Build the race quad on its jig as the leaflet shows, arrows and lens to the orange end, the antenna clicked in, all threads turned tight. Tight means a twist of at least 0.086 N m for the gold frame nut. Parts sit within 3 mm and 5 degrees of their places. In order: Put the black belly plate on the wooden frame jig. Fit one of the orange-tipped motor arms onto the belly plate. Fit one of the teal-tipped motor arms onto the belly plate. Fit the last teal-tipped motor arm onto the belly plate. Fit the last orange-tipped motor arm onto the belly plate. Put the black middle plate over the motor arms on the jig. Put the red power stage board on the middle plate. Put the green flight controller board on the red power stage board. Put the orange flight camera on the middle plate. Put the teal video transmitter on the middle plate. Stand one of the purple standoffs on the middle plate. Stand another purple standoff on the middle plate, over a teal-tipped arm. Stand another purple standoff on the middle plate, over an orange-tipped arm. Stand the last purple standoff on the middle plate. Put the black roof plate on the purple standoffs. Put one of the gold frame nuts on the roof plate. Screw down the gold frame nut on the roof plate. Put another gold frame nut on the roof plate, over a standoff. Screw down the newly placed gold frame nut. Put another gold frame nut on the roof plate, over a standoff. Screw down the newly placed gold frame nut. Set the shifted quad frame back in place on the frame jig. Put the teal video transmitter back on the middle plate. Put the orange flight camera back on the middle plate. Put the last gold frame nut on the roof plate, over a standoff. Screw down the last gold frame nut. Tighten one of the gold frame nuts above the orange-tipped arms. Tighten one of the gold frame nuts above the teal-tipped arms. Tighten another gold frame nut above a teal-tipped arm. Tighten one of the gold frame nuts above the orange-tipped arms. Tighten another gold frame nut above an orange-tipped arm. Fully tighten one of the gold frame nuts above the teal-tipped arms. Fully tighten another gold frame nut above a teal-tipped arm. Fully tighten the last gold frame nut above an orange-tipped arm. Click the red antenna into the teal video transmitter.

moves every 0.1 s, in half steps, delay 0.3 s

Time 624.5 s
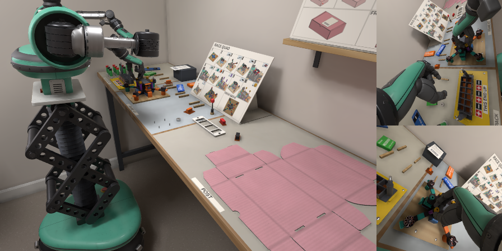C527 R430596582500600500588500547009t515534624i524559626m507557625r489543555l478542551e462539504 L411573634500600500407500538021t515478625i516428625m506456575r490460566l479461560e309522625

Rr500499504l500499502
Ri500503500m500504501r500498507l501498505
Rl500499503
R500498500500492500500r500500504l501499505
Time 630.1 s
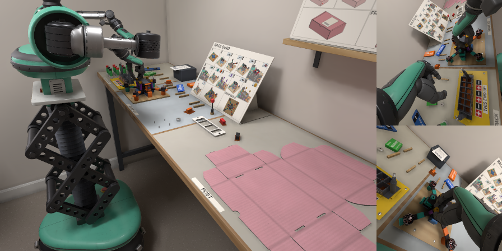C527 R430596582500600501586500551007t514534624i523558625m506555624r490543556l478542551e463540501 L411573634500600500407500538021t515478625i516428625m506456575r490460566l479461560e309522625

Ri499493497
Rt502504499i499497499m500499500
Rt500499500i500501500m500501500
hold
Rt500498500i500501500m500502500
Rt500498500i500502500m500503500
Rt500497500i500503500m500504500
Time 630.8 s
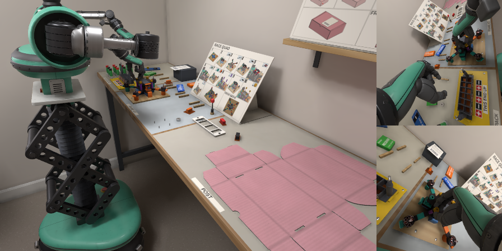C527 R430596582500600500588500547010t514533624i524560626m506556624r490543556l478542551e462541503 L411573634500600500407500538021t515478625i516428625m506456575r490460566l479461560e309522625

R500498500t501497500i500505500m500507501r500498503l500499501
Rt501497500r500498506l501498505
Rm500504501r500498506l500499504
Rr500500502l501499506
R500500500500486500500r500500502
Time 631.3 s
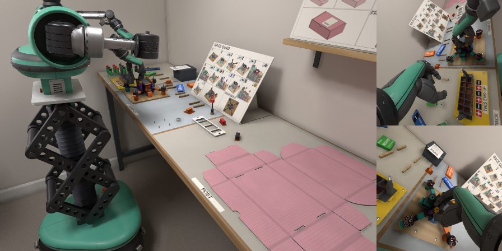C527 R430596582500600500588500547017t514530624i524563626m506561624r490542557l478541551e462541503 L411573634500600500407500538021t515478625i516428625m506456575r490460566l479461560e309522625

R500500500500464500500r500500502l501499504e518484475
R501498498500438500500r500499503l500500502
R501498498500414500500r500500502
R501498498500400500500r500500502e535474426
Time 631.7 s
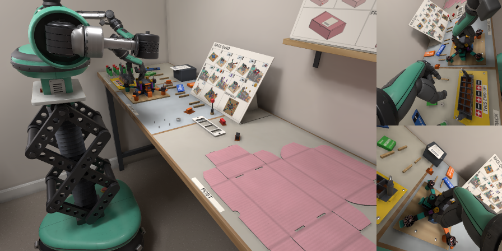C527 R430596582500600500587500550021t515529624i524565626m506565625r490541562l479539557e462541502 L411573634500600500407500538021t515478625i516428625m506456575r490460566l479461560e309522625

R503498499500394500500
R503498499499400502500
R500498500501410503500e511464467
R500498500502416501500
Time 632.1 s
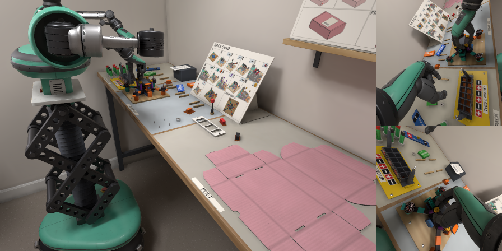C527 R430596582501600499545500589022t515528624i524566626m506565625r490540565l479539559e469536490 L411573634500600500407500538021t515478625i516428625m506456575r490460566l479461560e309522625

R502496501502420501500
R502498501501422503500
R501498503499418502500
R500502500500408500500
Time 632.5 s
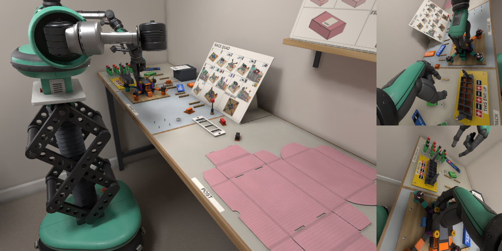C527 R430596581501600499478501598022t515528624i524566626m506565625r490540566l479539559e471529483 L411573634500600500407500538021t515478625i516428625m506456575r490460566l479461560e309522625

R496500500500400500500
R496500500500396500500
R496500500500394500500
R497500501500394500500
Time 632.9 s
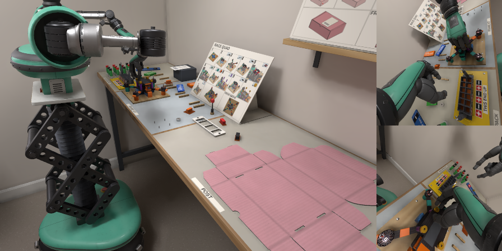C527 R430596581501600499426501567022t515528624i524566626m506565625r490540566l479539559e469536487 L411573634500600500407500538021t515478625i516428625m506456575r490460566l479461560e309522625

R497500501500400500500e444490588
R498500499498420499500
R500498500499444497500
R500500500499472497500
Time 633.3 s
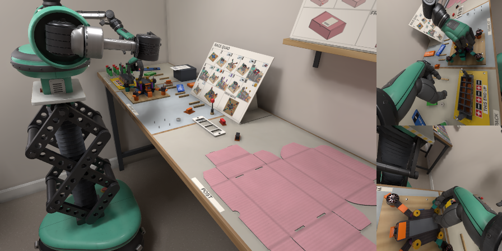C527 R430596582500600500400500496022t515528624i524566626m506565625r490540566l479539559e461541504 L411573634500600500407500538021t515478625i516428625m506456575r490460566l479461560e309522625

R501500498
hold
hold
Rt500503500i500495500m500497500
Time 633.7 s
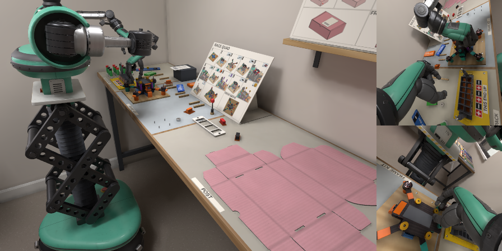C527 R429596582499600500411500455022t515528624i524566626m506565625r490540566l479539559e453540515 L410573634500600500407500538021t515478625i516428625m506456575r490460566l479461560e309522625

R500502500t500504501i500494500m500496501
Rt500504500i500494499m500496500
Rt500499500i500495500m500495500
Rt500504499i500499500m500499499
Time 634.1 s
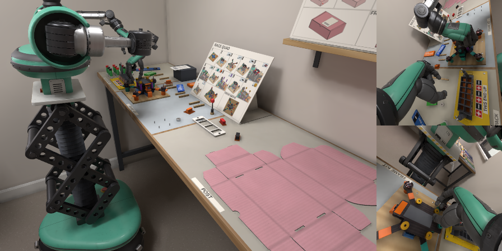C527 R430596582500600500411500455021t515529624i524564626m506564625r490540566l479539559e453539515 L411573634500600500407500538021t515478625i516428625m506456575r490460566l479461560e309522625

R498500499500502500500t500508498i499498499m500498499r500500498l500500499
R500500500500520500500t501513497i499496498m500496498r500500497l501500497
R500500500500544500500t501512497r500500497
R500498500500574500500i500496499r500500497l501501497e548506435
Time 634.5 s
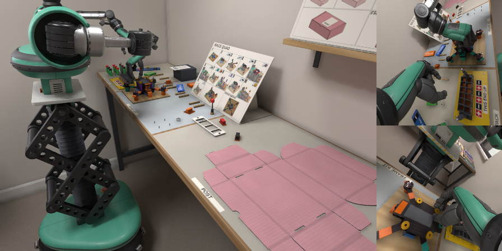C527 R430596582500600500411500455013t515530624i524558626m506559625r490540566l479539559e453540515 L411573634500600500407500538021t515478625i516428625m506456575r490460566l479461560e309522625

R501498498502594501500i499495499r500500497
R501498498502604501500t502510497m500497499r500500497l500500498e556500407
R501498498502606501500r500500497l500500498
R503498499500604500500i499495498l500500498e537476420
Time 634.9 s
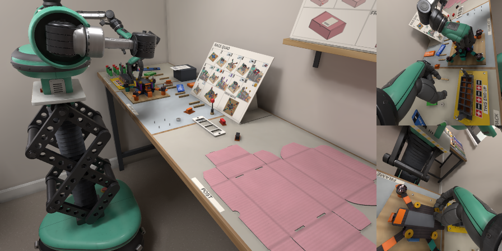C527 R430597582501600499401501484008t514534624i524557625m506557624r490540562l479540556e459541508 L411574634500600500407500538021t515478625i516428625m506456575r490460566l479461560e309522625

R503498499502600501500i499494498r500501498l500501498
R502498501503592499500
R500498500503584499500
R500500500500580500500t503509497r499501498l500501498e505490482
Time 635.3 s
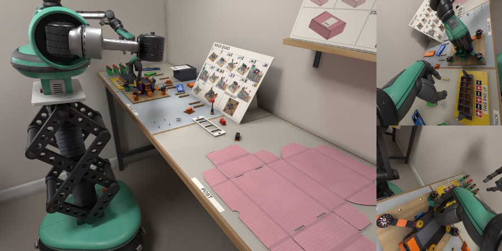C527 R430596581501600499418501557007t514535624i523557625m506557624r491540559l479540554e468539490 L411573634500600500407500538021t515478625i516428625m506456575r490460566l479461560e309522625

R501500498499582502500e500520491
R501500498500588500500
R500500500501596498500t503509498m500496498r500502499
R500500500501602498500
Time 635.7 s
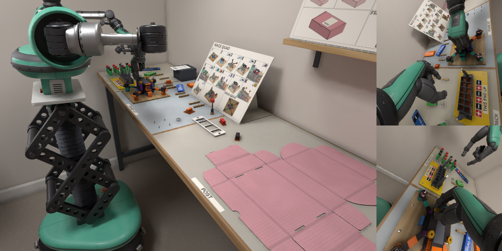C527 R430597581501600499468501595007t514535624i524557625m506557624r490541557l479541552e471532483 L411573634500600500407500538021t515478625i516428625m506456575r490460566l479461560e309522625

R500500500500606500500
R500500500500606500500e465524579
R500500500499590497500
R500500500499568497500
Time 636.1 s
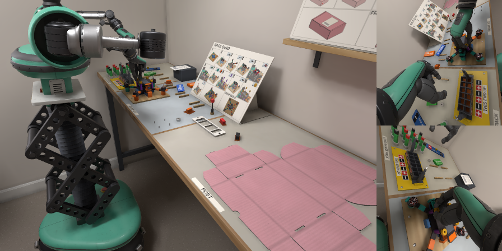C527 R430596581500600500535500594007t515535624i524557625m506557624r490543556l478542551e469538487 L411573634500600500407500538021t515478625i516428625m506456575r490460566l479461560e309522625

R500500500498540499500
hold
Rt503508498i499495498m500497499
hold
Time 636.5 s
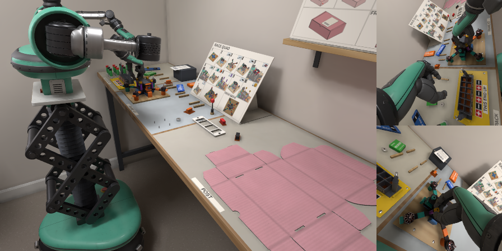C527 R430596582500600501585499553007t515535624i524557625m506557624r490543555l478542551e463543501 L411573634500600500407500538021t515478625i516428625m506456575r490460566l479461560e309522625

Rt503507498
Rt501503499i499498499m500499499
Rt499500500i500501500m500501500
R498498499t500499500i500501500
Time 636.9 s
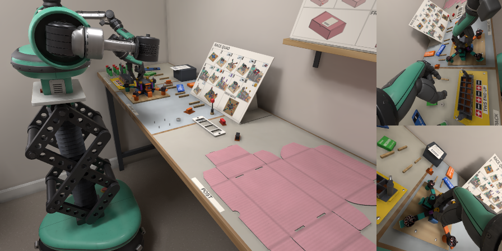C527 R430596582500600500588500548007t515535624i524557625m507557624r490543555l478542551e462543503 L411573634500600500407500538021t515478625i516428625m506456575r490460566l479461560e309522625

Rt500498500i500502500m500502500
Rt500498500i500502500m500502500
Rt500496500i500505500m500505500
Rt500496500i500506500m500506500r500499502l500499501
Rm500504501r500498506l500498505
Rr500499504l500499504
Rr500499506l501499506
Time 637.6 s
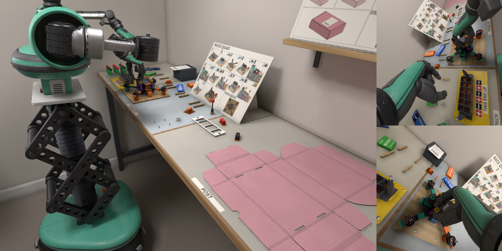C527 R430596582500600500588500548015t515531624i524561625m507561624r490543555l478542551e461543503 L411573634500600500407500538021t515478625i516428625m506456575r490460566l479461560e309522625

R501500498500482500500r500499505
R503500499500460500500r500499505l501499504e521484468
R503498499500432500500r500500502
R503498499499408502500r500500501
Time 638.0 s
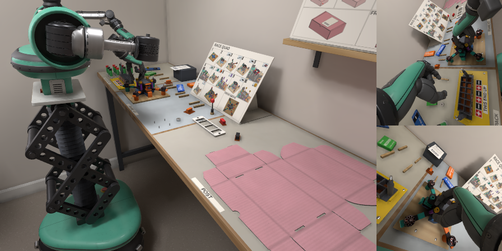C527 R430596582500600500588500548022t515529624i524566625m507565625r490541561l478540556e461543503 L411573634500600500407500538021t515478625i516428625m506456575r490460566l479461560e309522625

R501498498499396502500e533474425
R500496500502394501500
R500498500502400501500e517468455
R502500501501410503500e510464476
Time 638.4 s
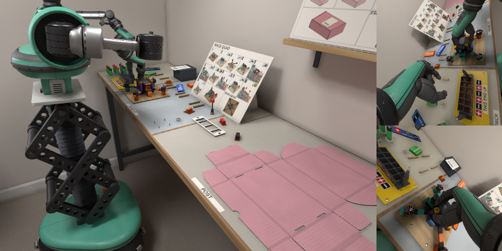C527 R430596582500600499557501582022t515528624i524566625m507565625r490540566l479539559e467540492 L411573634500600500407500538021t515478625i516428625m506456575r490460566l479461560e309522625

R502496501501418503500
R501496503502420501500
R501498503502420501500
R500500500500414500500
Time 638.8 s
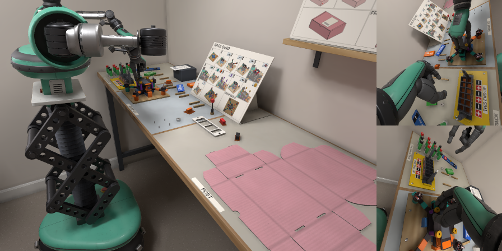C527 R430596581501600499487501599022t515528624i524566625m507565625r490540566l479539560e471533483 L411574634500600500407500538021t515478625i516428625m506456575r490460566l479461560e309522625

R498500499500404500500
R496500500499396502500
R497500501499392502500
R497500501500392500500
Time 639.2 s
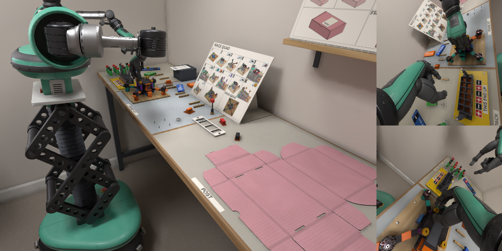C527 R430596581501600499434501575022t515528624i524566625m507565625r490540566l479539560e470536485 L411573634500600500407500538021t515478625i516428625m506456575r490460566l479461560e309522625

R497498501500392500500e443492595
R496500500500404500500
R498500499499426497500
R501500498499452497500
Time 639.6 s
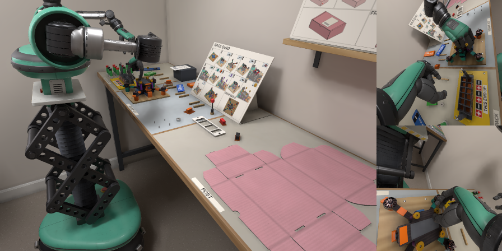C527 R430596582500600500400500507022t515528624i524566625m507565625r490540566l479539560e462542501 L411573634500600500407500538021t515478625i516428625m506456575r490460566l479461560e309522625

hold
hold
hold
hold
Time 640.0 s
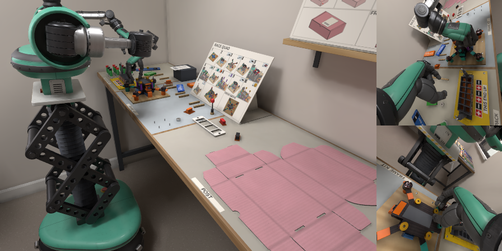C527 R429596582499600500412499453022t515528624i524566625m507565625r490540566l479539560e453541515 L410573634500600500407500538021t515478625i516428625m506456575r490460566l479461560e309522625

Rt500505500i500495500m500495500
hold
R500502500t500505500i500495500m500495500
Rt500499500i500495500m500495500
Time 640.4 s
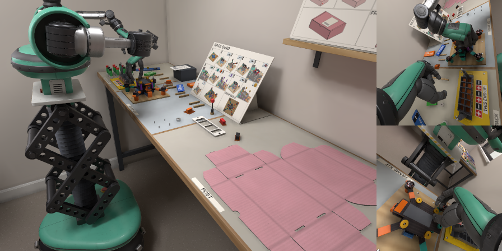C527 R430596582500600500413500451022t515528624i524565625m507565625r490540566l479539560e452540515 L411573634500600500407500538021t515478625i516428625m506456575r490460566l479461560e309522625

R498500499t500503499i499499500m500499499
R498500499500502500500t500507498i499499499m499498498r500500499l500500499
R500500500500520500500t501512497i499498499m499497498r500500497l500500497
R500500500500546500500t501512497i500497499l501500497e530502464
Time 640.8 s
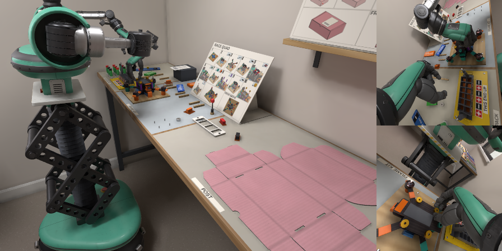C527 R430596582500600500413500451012t515531625i524559625m507558626r490540566l479539560e452540516 L411573634500600500407500538021t515478625i516428625m506456575r490460566l479461560e309522625

R501498498500574500500i500496499m500497499r500500497
R501498498500596500500i499495498r500500497l501501497
R499500497502608501500t503510497m500497499e558504404
R501498498502610501500r500500497l500500498
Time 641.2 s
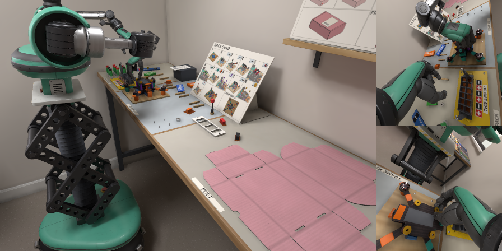C527 R430597582501600500404500472008t514535624i524559625m506556624r490540563l479539557e455541512 L411573634500600500407500538021t515478625i516428625m506456575r490460566l479461560e309522625

R501498498502606501500r500500497l500500498
R501498498502602501500l500500498
R500498500502594501500e522456450
R500498500502586501500i499494498r499501498l500501499
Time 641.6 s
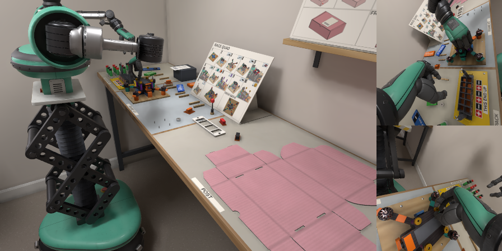C527 R430597582501600499412501547007t514535624i524559625m506556624r491540560l479540554e466541494 L411573634500600500407500538021t515478625i516428625m506456575r490460566l479461560e309522625

R498498499502580501500e507474483
R498500499500580500500
R500500500500584500500r500502499l500501499
R500498500501590498500
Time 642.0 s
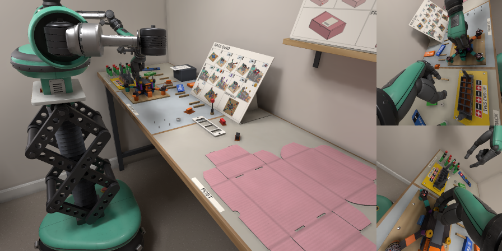C527 R430597581500600499460501592007t515535624i524559625m506556624r490541557l479540552e471534483 L411573634500600500407500538021t515478625i516428625m506456575r490460566l479461560e309522625

R500498500501600498500
R499500502500608500500
R499500502500610500500e465526579
R497498501501598498500
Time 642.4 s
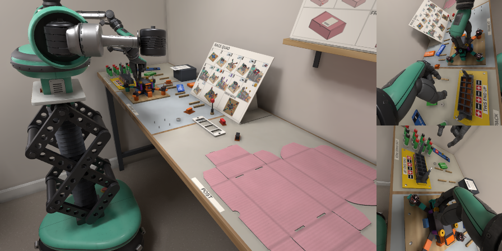C527 R430596581500600499523501597007t515535624i524559625m506556624r490542556l478541551e471534484 L411573634500600500407500538021t515478625i516428625m506456575r490460566l479461560e309522625

R497498501499576497500
R498498499498548499500
R498498499498522499500
hold
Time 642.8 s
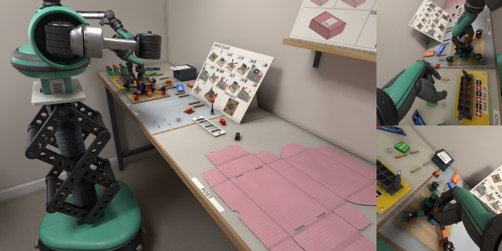C527 R430596582500600501582500557007t515535624i524559625m506556624r490543556l478542551e464540498 L411573634500600500407500538021t515478625i516428625m506456575r490460566l479461560e309522625

hold
Rt502507498i499495499
Rt501502500i500498500m500499500
R500498500t500499500i500501500m500501500
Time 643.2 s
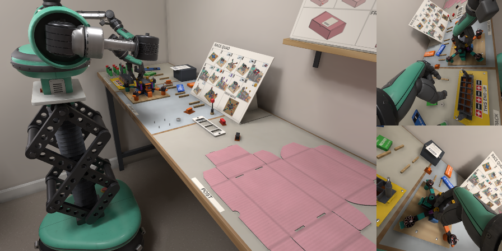C527 R430596582500600500590499544007t515535624i524559625m506556624r490543556l478542551e461542504 L411573634500600500407500538021t515478625i516428625m506456575r490460566l479461560e309522625

Rt500499500m500501500
Rt500498500i500502500m500502500
Rt500498500i500502500m500503500
Rt500496500i500504500m500504500
Ri500502500m500505500r500499502l500499501
Ri500502500r500499504l500499503
Rm500503501
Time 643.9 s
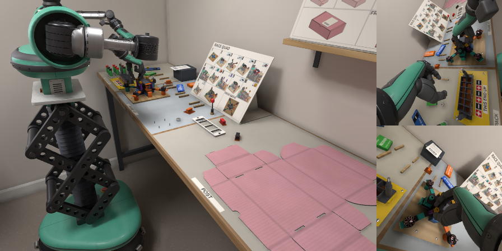C527 R430596582500600500590500544013t515532624i524562625m506559624r490543556l478542551e461542504 L411573634500600500407500538021t515478625i516428625m506456575r490460566l479461560e309522625

R500500500500496500500t501499500i500501500r500499506l501499505
R500500500500478500500i500501500
R501498498500454500500r500499505l500500503e525480466
R501498498499424502500r500500502l500500502
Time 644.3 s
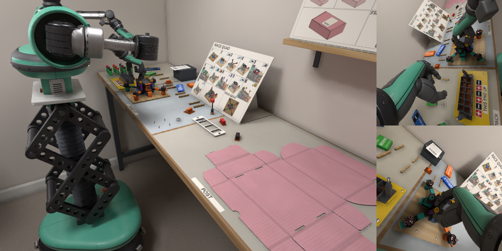C527 R430596582500600500590500544020t515529624i524564625m506564625r490541560l478540554e461542504 L411573634500600500407500538021t515478625i516428625m506456575r490460566l479461560e309522625

R501498498499400502500r500500502l500500502e540472424
R503498499500390500500
R501498498500390500500
R500498500501402503500l501499501e516462457
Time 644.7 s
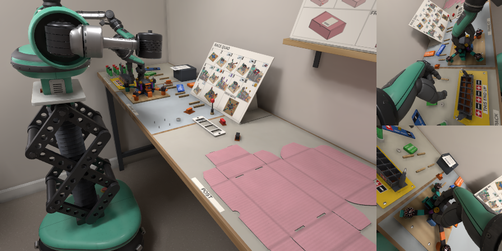C527 R430596582500600499564501577021t515529624i524565625m506565625r490540565l478540558e465539497 L411574634500600500407500538021t515478625i516428625m506456575r490460566l479461560e309522625

R502496501501414503500
R502496501501420503500
R502498501501422503500
R499498502502422501500
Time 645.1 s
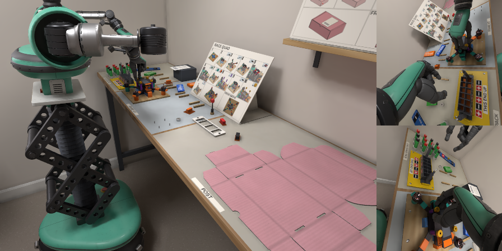C527 R430596581501600499493501600021t515529624i524565625m506565625r490540566l479539560e471533484 L411573634500600500407500538021t515478625i516428625m506456575r490460566l479461560e309522625

R497500501500414500500e486556527
R498500499500400500500
R498500499499392502500
R497500501499388502500
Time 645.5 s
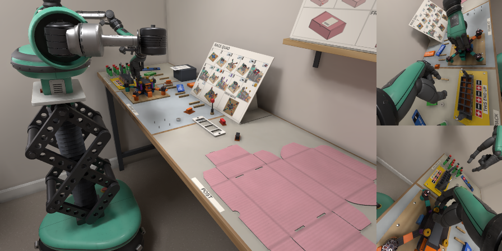C527 R430596581501600500439501580021t515529624i524565625m506565625r490540566l479539560e471533484 L411573634500600500407500538021t515478625i516428625m506456575r490460566l479461560e309522625

R497500501500388500500
R496500500500388500500e441488600
R497500501501398498500
R498498499499420497500
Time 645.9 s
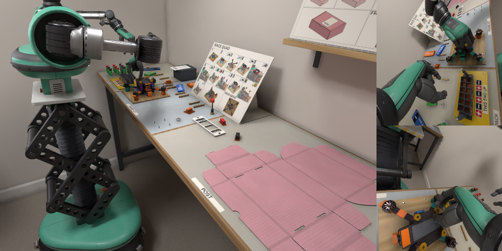C527 R430596582500600500401500513021t515529624i524565625m506565625r490540566l479539560e464543497 L411573634500600500407500538021t515478625i516428625m506456575r490460566l479461560e309522625

R501500498499448497500
R501500498499474497500
hold
hold
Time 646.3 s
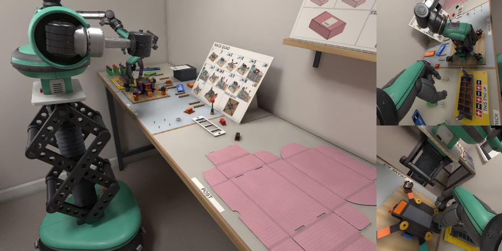C527 R429596582499600500414499449022t515528624i524565625m506565625r490540566l479539560e453541515 L411573634500600500407500538021t515478625i516428625m506456575r490460566l479461560e309522625

hold
R502500501t500505500i500496500m500495500
R504502500
R504502500i500496500m500495500
Rt500498500i500495500m500496500
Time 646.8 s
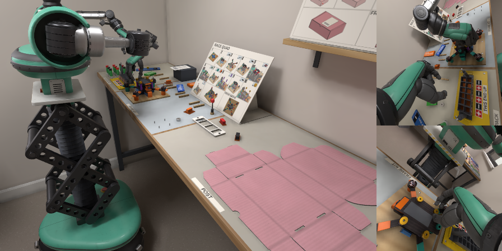C527 R430596581500600500418500443022t515528624i524565625m506565625r490540566l479539560e450540517 L411573634500600500407500538021t515478625i516428625m506456575r490460566l479461560e309522625

hold
R498500499500504500500t500504499i499500500m500499499l500500499
R500500500500522500500t501510498i499499499m500497498r500500497l500500498
R500500500500544500500t501514497i499497499m500496498l500500497e531502467
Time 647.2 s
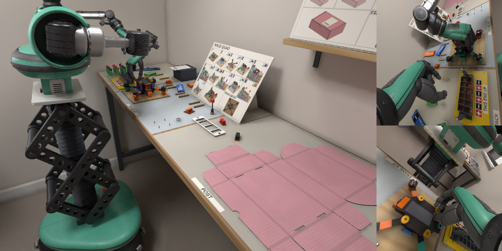C527 R430596582500600500418500443013t515532624i524560625m506559626r490540566l479539560e450540517 L411573634500600500407500538021t515478625i516428625m506456575r490460566l479461560e309522625

R501500498500568500500t501509498i499497499r500500497l501500497
R501500498500590500500t501509497r500500497
R501500498502600501500i499496498m500496498r500500497l501501497e558510411
R501498498502602501500r500500497
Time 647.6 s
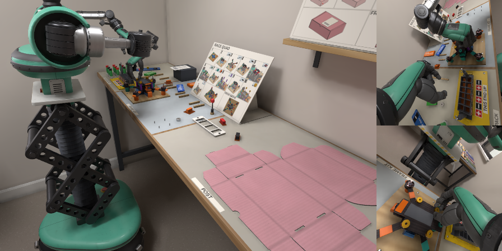C527 R430597582500600500409500458008t515534624i523558625m506557625r490540564l479539558e453541514 L410574634500600500407500538021t515478625i516428625m506456575r490460566l479461560e309522625

R500498500502602501500r500500497l500500498
R500498500502602501500r500501497l500500498e534482423
R500498500502596501500
R500498500502588501500
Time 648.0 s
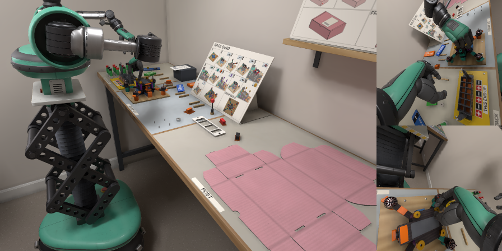C527 R430597582501600499403501525007t515535624i523558625m506557625r490540560l479540554e465542497 L411573634500600500407500538021t515478625i516428625m506456575r490460566l479461560e309522625

R498498499502584501500r499501498l500501499
R498498499500582500500e507478486
R498500499500582500500
R499500502500588500500r500502499l500501499
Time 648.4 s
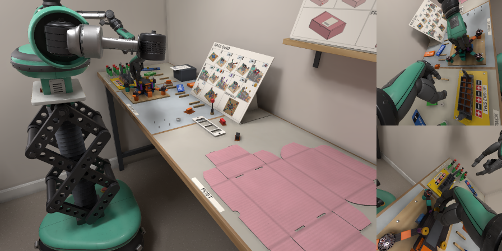C527 R430597582500600499443501582007t515535623i523558624m506557624r491541558l479540552e470537484 L411573634500600500407500538021t515478625i516428625m506456575r490460566l479461560e309522625

R499498502500596500500
R500498500501600498500
R500498500501602498500
R500500500500602500500e464524576
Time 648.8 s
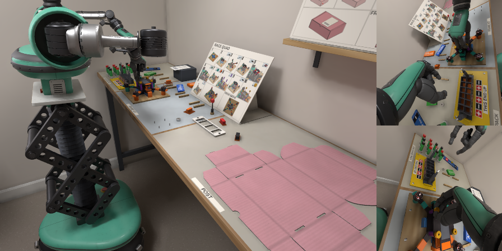C527 R430597581500600499500501600007t515535623i523558624m506557624r490542556l478541551e471535483 L411573634500600500407500538021t515478625i516428625m506456575r490460566l479461560e309522625

R500500500498600499500
R500498500498582499500
R498498499498560499500
R501498498498534499500
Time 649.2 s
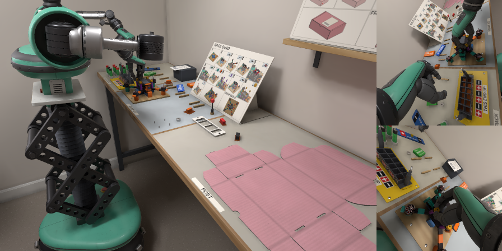C527 R430597582499600501567500574007t515535623i523558624m506557624r490543556l478541551e466540495 L411573634500600500407500538021t515478625i516428625m506456575r490460566l479461560e309522625

hold
R501500498498502499500
Rt502506498i500497499
Rt501505499i500498500m500496499
